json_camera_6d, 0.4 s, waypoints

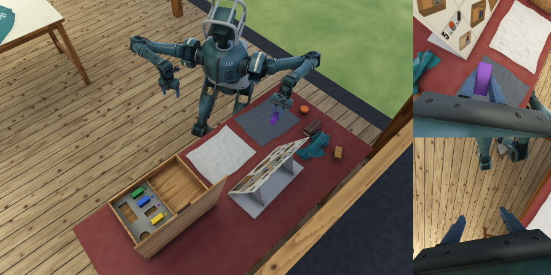R -209 -256 1756, 4 57 82, 94 25 -23, 76. L 387 -118 1663, -24 85 47, -85 -41 32, 27. Base. Camera 1485, -3 -57 -82
{"right": {"position": [-0.209, -0.256, 1.756], "rotation": [0.339, -0.779, 0.527, 0.940, 0.255, -0.228], "gripper": 0.076}, "left": {"position": [0.387, -0.118, 1.663], "rotation": [-0.462, 0.327, -0.825, -0.855, -0.411, 0.316], "gripper": 0.027}, "base": [0.000, 0.000, 0.000]}

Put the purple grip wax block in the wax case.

{"right": {"position": [-0.209, -0.256, 1.756], "rotation": [0.340, -0.780, 0.526, 0.940, 0.255, -0.229], "gripper": 0.076}, "left": {"position": [0.245, -0.077, 1.638], "rotation": [-0.657, 0.198, -0.728, -0.666, -0.606, 0.436], "gripper": 0.024}, "base": [0.000, 0.000, 0.000]}
